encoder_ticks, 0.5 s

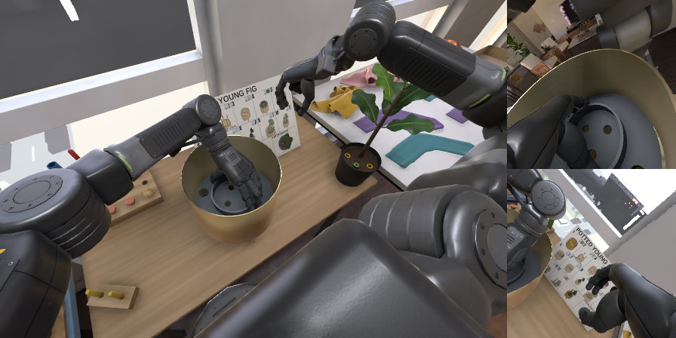R joints 119 97 -103 123 88 -67 12, 370 -400 339, 1 0 -100, 96 26 1, 34, tips 15 22 125, 24 71 125, 6 71 125, -10 40 66, -22 39 59. L joints 80 -20 -94 47 121 -93 -94, 323 -178 184, -8 11 -99, 95 30 -4, 96, tips 15 25 116, 22 -114 121, 4 -114 122, -13 -110 120, -28 -104 102. Torso joints 315. Base. Head -36 52. Camera 64 -48 678, 48 -36 -80, -59 -81 1
3404,3154,873,3442,3044,1282,2180,34,15,22,125,24,71,125,6,71,125,-10,40,66,-22,39,59,2958,1817,976,2580,3424,992,981,96,15,25,116,22,-114,121,4,-114,122,-13,-110,120,-28,-104,102,315,0,0,2048,1638,2637

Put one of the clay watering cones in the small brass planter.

3405,3154,873,3443,3043,1282,2181,34,15,23,124,24,71,125,6,71,125,-10,40,65,-21,39,58,2977,1825,993,2602,3429,982,1003,96,14,32,112,21,-124,111,4,-125,113,-13,-125,110,-28,-118,91,315,0,0,2048,1639,2637
